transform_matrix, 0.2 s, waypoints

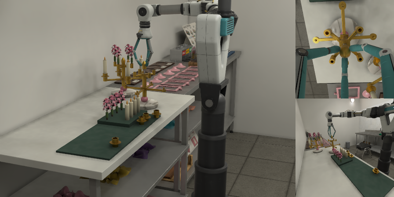R 535 -510 245, 1 0 -100, 86 -50 0, 23, tips 0 -18 199, 17 9 199, -14 8 199. Base. Camera -466 1800 728, 38 -89 -26, -92 -39 0
matrix: 0.502 0.865 0.006 0.535 0.865 -0.502 0.002 -0.510 0.005 0.004 -1.000 0.245; gripper: 0.023; thumb: 0.000 -0.018 0.199; index: 0.017 0.009 0.199; middle: -0.014 0.008 0.199
base: 0.000 0.000 0.000

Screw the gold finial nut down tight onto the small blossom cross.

matrix: 0.503 0.864 -0.003 0.535 0.864 -0.503 0.000 -0.510 -0.002 -0.003 -1.000 0.235; gripper: 0.007; thumb: 0.000 -0.010 0.197; index: 0.008 0.005 0.196; middle: -0.005 0.002 0.196
